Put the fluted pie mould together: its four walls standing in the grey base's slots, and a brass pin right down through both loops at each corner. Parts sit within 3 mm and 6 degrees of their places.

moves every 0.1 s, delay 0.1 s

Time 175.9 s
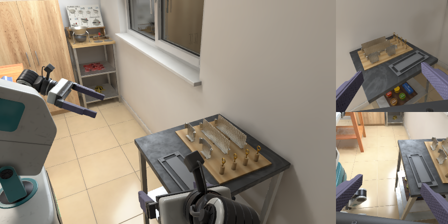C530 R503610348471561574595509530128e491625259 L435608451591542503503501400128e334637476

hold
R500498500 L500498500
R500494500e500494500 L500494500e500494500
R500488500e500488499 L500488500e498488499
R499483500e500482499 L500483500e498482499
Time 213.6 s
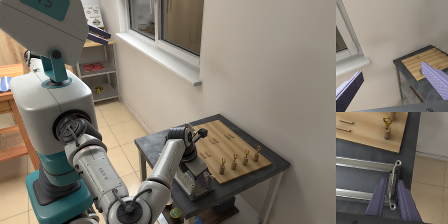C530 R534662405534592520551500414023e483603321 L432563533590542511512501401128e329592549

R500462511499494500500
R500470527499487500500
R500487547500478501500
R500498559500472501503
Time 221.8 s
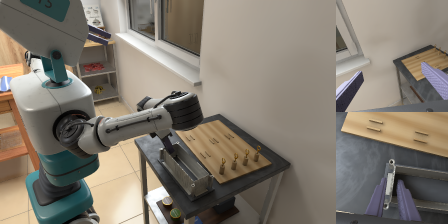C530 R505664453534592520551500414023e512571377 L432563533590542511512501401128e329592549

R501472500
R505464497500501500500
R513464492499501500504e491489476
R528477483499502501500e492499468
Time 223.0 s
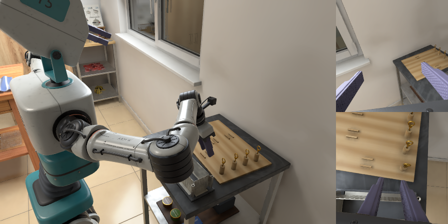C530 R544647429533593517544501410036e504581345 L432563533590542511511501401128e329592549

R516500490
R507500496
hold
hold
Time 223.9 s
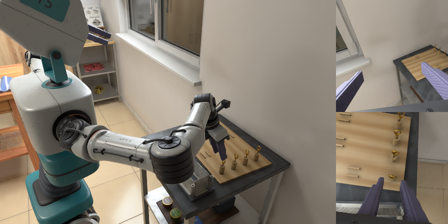C530 R555649427534593515542500409036e504582346 L432563533590542511512501401128e329592549

R514514507e507506510
R505515502e504508504
R501514500
R500511500
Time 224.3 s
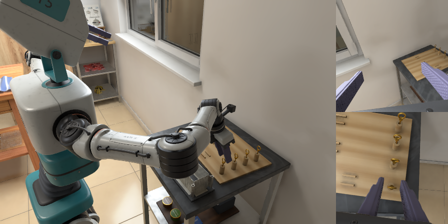C530 R560656429534593515542499409036e508584351 L432563533590542511512501401128e329592549

R500506500
hold
hold
R500500500500500500464
hold
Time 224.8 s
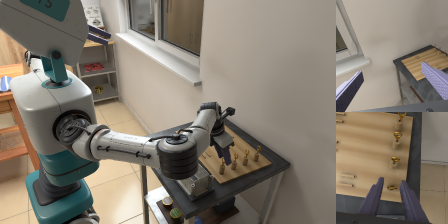C530 R560657429534593516542500409036e508584350 L432563533590542511511501401128e329592549

hold
hold
hold
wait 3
R500487500
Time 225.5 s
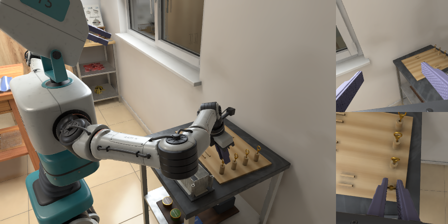C530 R561657429534593516542500409019e508584350 L432563533590542511512501401128e329592549

R500474500
R500466500
R499464499
R496463496
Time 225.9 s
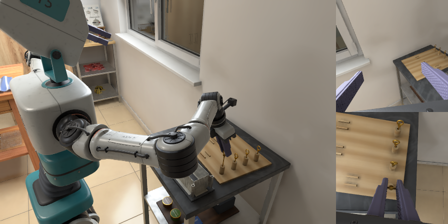C530 R560646429534593516542500409019e507582350 L432563533590542511511501401128e329592549

R491465491500499501500e493491492
R480475480500498501500
R470486470500497501500
R464494465499496501500
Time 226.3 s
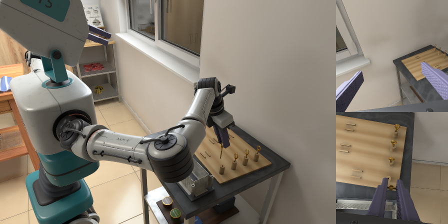C530 R554633423534593517544500410019e504580345 L432563533590542511511501401128e329592549

R463499464499496501500
R466501466499496501500
R470501470499497501500
R479501479499498501500
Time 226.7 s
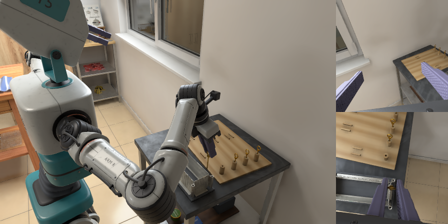C530 R539632408533593519550500413019e494592330 L432563533590542511511501401128e329592549

R487501487
R494500494
hold
hold
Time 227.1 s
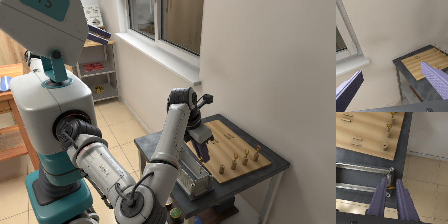C530 R534632403532593518551500414019e489598325 L432563533590542511511501401128e329592549

hold
hold
R491504495
R483508490
R484512490
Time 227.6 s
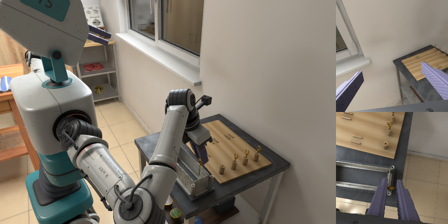C530 R530633401532593518551500414019e486602323 L432563533590542511511501401128e329592549

R490516493
R495518497e492513495
R498517499500499501500e495511498
R500516500
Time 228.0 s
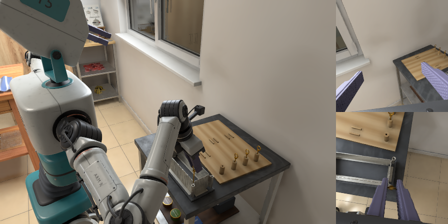C530 R527640399532593518551500414019e483606321 L432563533590542511511501401128e329592549

R500518500500500500500
R500520500
R500522500
R500522500
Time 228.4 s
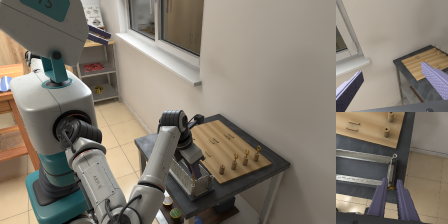C530 R527648399531593518551500414019e481609320 L432563533590542511511501401128e329592549

R500519500
R500515500
R500510500
R499505500
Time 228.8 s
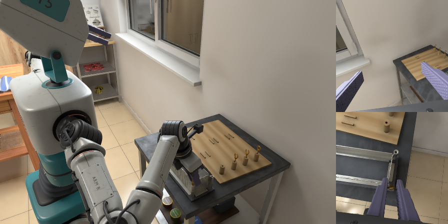C530 R527656399531593518551500414019e478610319 L432563533590542511511501401128e329592549

hold
hold
R500500500500500500500
hold
hold
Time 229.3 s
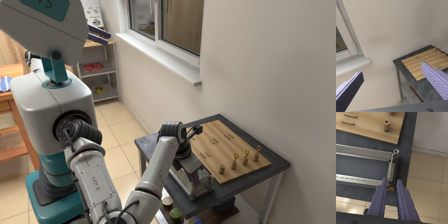C530 R527656399532593518551500414019e478610319 L432563533590542511511501401128e329592549

hold
R500500500500500500516
hold
hold
hold
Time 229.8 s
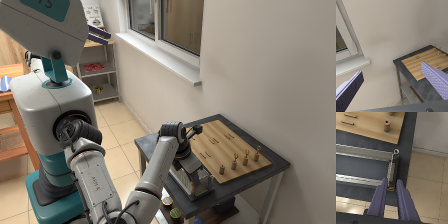C530 R527656399532593518551500414035e478610319 L432563533590542511512501401128e329592549

hold
R501491500
R502481501500500501500
R510477508500501501500
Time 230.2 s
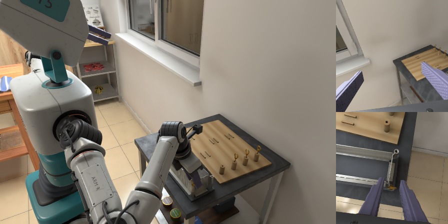C530 R527655399532593518551500414035e478610319 L432563533590542511511501401128e329592549

R520479518
R529487526499502501500
R534496529499503501500
R535501531500503501500
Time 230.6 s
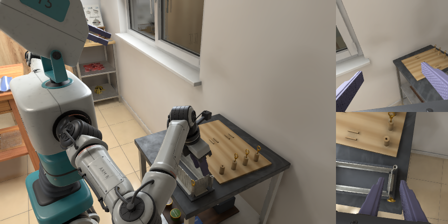C530 R535646406531594517549500413035e489599325 L432563533590542511512501401128e329592549

R536501531500503500503e527470533
R537501531500503500500e524471535
R537500531500503500500
R532501528500502500500
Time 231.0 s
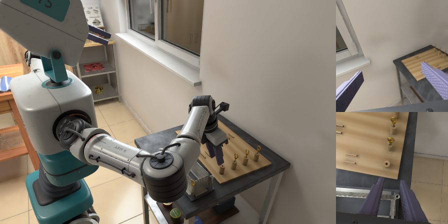C530 R553647421529594515545500411035e504583345 L432563533590542511512501401128e329592549

R527501524500502500500
R520500517
R513500510501501499500
R506500505
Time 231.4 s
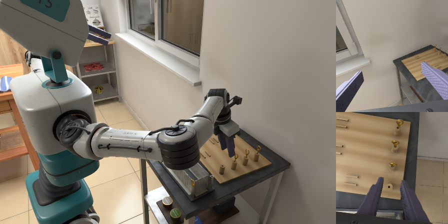C530 R564647431529595513542500409038e509580355 L432563533590542511512501401128e329592549

R502500502
hold
hold
R509503503
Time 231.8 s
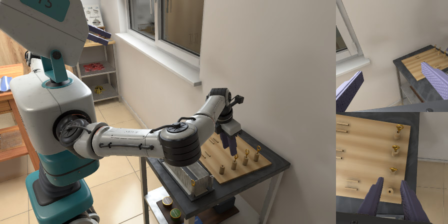C530 R565647431530594514542500409038e509580356 L432563533590542511511501401128e329592549

R518506507
R523510510
R523512511
R515515507
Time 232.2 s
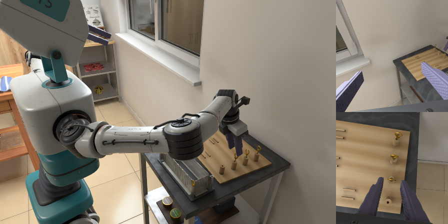C530 R572650435529595514542500409038e511580361 L432563533590542511512501401128e329592549

R506516503
R501514500
R500510500
R500506500
